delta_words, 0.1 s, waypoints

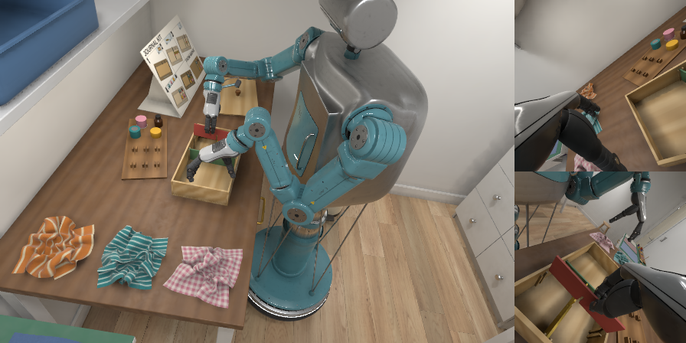R -64 741 949, -2 100 -3, -8 -3 -100, 0, tips 16 41 125, 22 55 125, 4 53 125. L -34 673 652, 1 100 0, 99 -1 15, 96, tips 15 12 123, 21 -106 124, 4 -106 125. Base. Camera 853, 10 70 71, 99 -14 0

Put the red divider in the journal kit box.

R down 7 away 1 tipaway 0t502523491i498486493m500489494 L right 1 tipleft 1 B501500500
